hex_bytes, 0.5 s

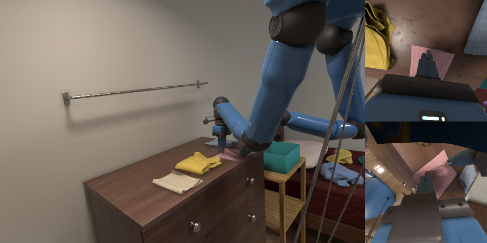R 246 331 887, -56 74 38, -24 -59 77, 2. L 166 334 987, -4 100 3, 70 1 71, 3. Base. Camera 558, -2 18 98, 100 10 0

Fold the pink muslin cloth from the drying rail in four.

8257838898867F055EF328007B98857F77D0802F16800800800
